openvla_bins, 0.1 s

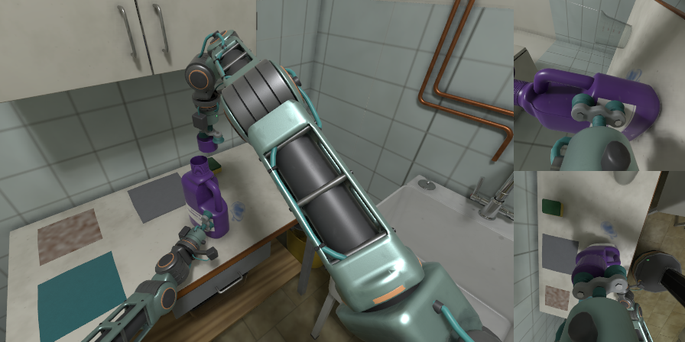R -129 -93 717, -3 70 72, 88 36 -31, 0. L -152 154 809, 36 -56 75, -2 80 60, 0. Camera 713, 0 -80 -61

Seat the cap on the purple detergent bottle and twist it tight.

126 133 127 128 128 128 0 129 129 127 128 128 128 0
